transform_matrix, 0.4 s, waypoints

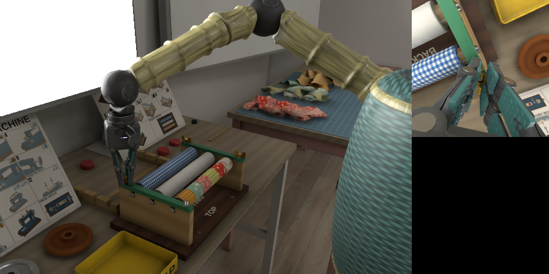R 667 275 895, 0 0 -100, 56 83 0, 11. Base. Camera 19 851 1394, 52 -75 -41, -81 -59 4
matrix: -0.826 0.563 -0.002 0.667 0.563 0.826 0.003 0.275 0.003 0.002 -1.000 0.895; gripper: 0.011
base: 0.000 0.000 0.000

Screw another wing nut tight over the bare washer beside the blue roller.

matrix: -0.066 0.998 -0.005 0.666 0.998 0.066 -0.002 0.276 -0.001 -0.005 -1.000 0.895; gripper: 0.008
